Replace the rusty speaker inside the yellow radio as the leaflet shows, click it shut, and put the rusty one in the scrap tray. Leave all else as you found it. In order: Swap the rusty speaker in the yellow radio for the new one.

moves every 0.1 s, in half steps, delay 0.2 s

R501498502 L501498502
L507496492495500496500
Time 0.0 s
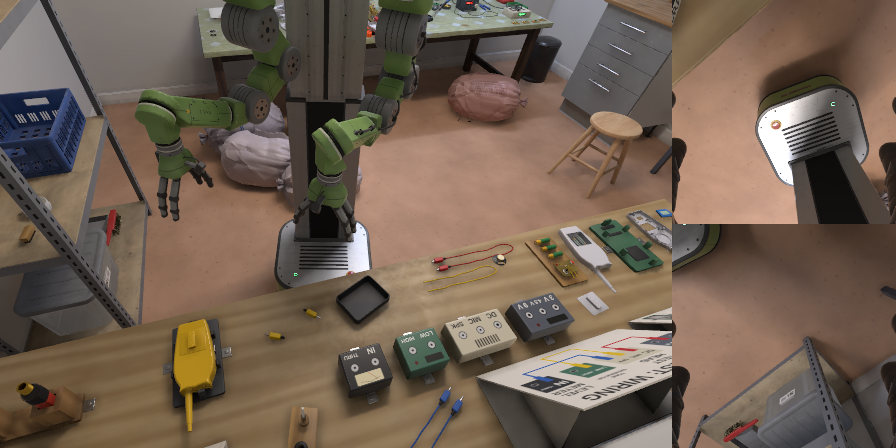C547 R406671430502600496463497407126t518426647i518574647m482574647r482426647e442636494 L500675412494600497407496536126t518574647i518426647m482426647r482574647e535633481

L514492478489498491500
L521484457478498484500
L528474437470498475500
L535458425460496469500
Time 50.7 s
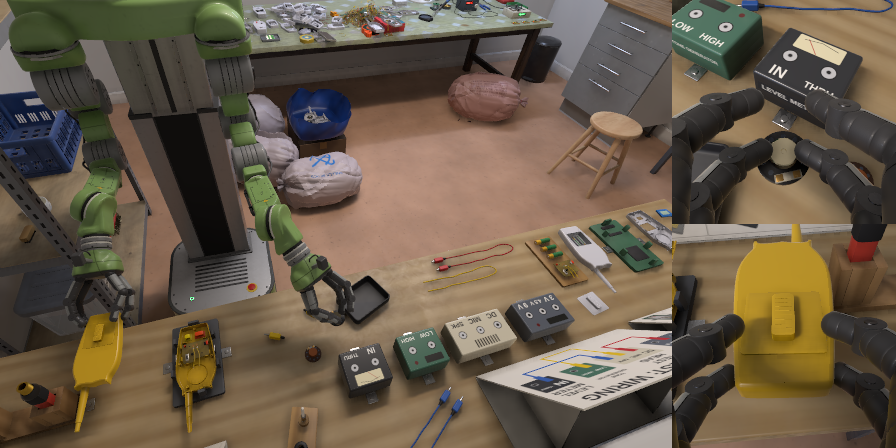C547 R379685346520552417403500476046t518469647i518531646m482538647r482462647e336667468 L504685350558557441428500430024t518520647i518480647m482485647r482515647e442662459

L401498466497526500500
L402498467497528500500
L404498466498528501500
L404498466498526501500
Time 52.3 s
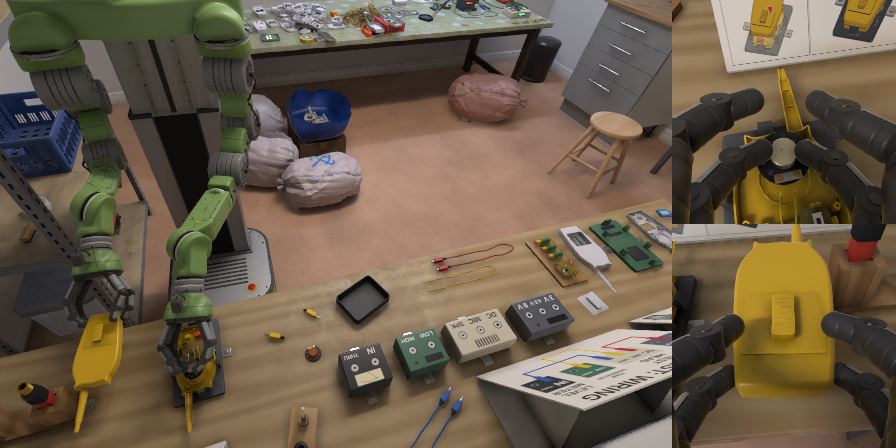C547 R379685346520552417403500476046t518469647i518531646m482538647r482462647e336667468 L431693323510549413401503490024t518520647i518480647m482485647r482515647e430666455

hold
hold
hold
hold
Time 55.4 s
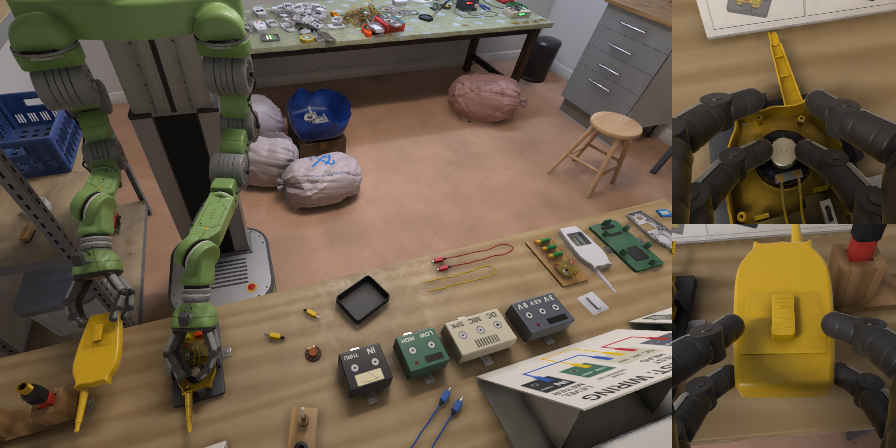C547 R379685346520552417403500476046t518469647i518531646m482538647r482462647e336667468 L431700323503559419400498495024t518520647i518480647m482485647r482516647e431664451

L500522503m500508497r500489496
L500524503m500510497r500487495
L501526504m500513497r500485495
L502526503
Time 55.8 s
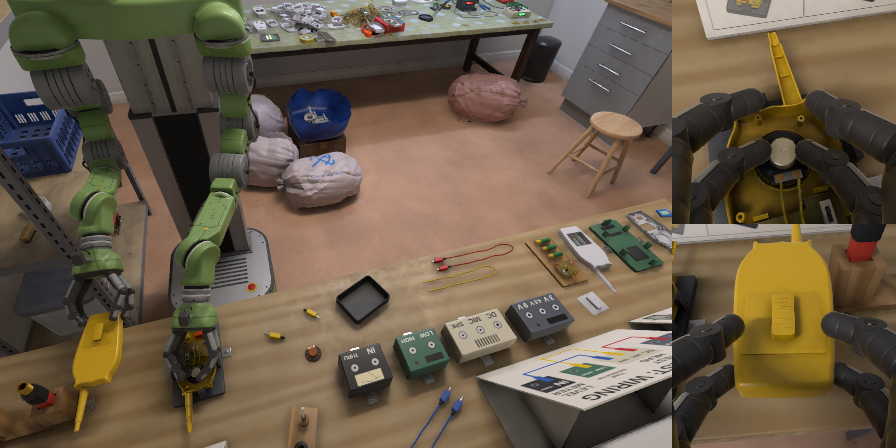C547 R379684347520552417403500476046t518469647i518531646m482538647r482462647e336667467 L431700324503558419400498495024t518520647i518480647m482484647r482515647e431664451

hold
L501520502
L501512502
L500506503
L500500503
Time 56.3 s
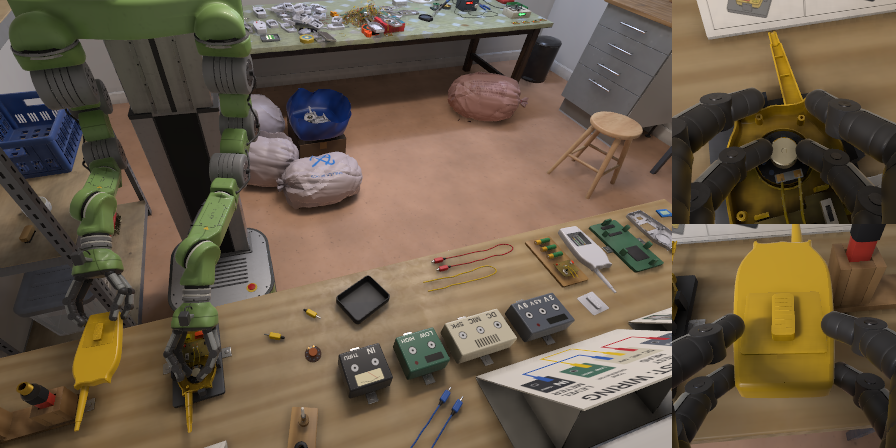C547 R379685347520552417403500476046t518469647i518531646m482538647r482462647e336667467 L431700324503559419400498495024t518520647i518480647m482485647r482516648e431664451

L500498500
L502496499
L502494499500500500500
hold
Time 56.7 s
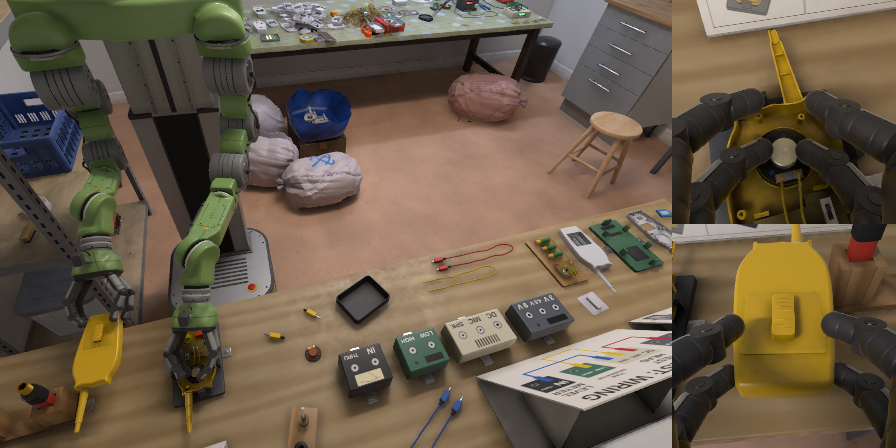C547 R379685346520552417403500476046t518469647i518531646m482538647r482462647e336667468 L431700324503560420400499495024t518520647i518480647m482486648r482516648e431664451

Lm500502498r500496498
Lm500503497r500493497
Lm500503498r500494498
L500496500m500502500r500497499
Lt500501500i500499500m500500501r500500501
Lt500502500i500498500m500500501r500501500
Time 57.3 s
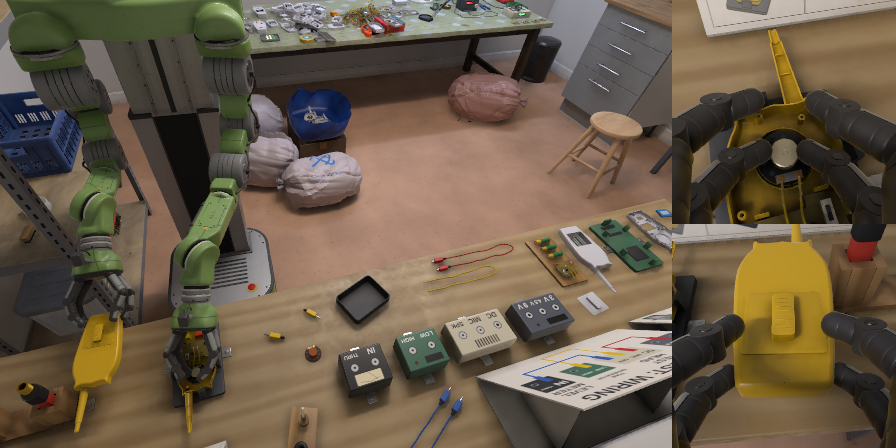C547 R379685346520552417403500476046t518469647i518531646m482538647r482462647e336667468 L431700324503560420400499495024t518520647i518480647m482484647r482517648e431664451

L501494502t500502500m500499500r500502500
L501480502t500501500i500499500
R504498502 L502460503t500498500i500501500
R518498504e504512492 L515440507499498498500t500498500m500496500r500503500
R536498506e507522485 L534432512500494497500m500495499r500502499e506462505
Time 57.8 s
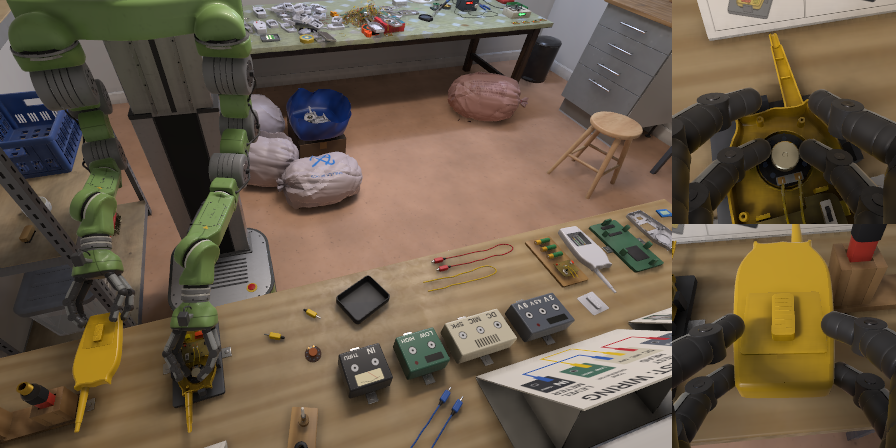C547 R379685346520552417403500476046t518469647i518531646m482538647r482462647e336667468 L432697323503560420400499495028t518522647i518478647m482484648r482519648e431662451

R561498505497498500500 L564448523500488497500i500501500m500497499e513466515
R581498506497496500500 L591470530499482498500r500500499e518486521
R593502509500494500500 L605496535500478500500e520506525
R599498510 L606496534498478501500e521506522
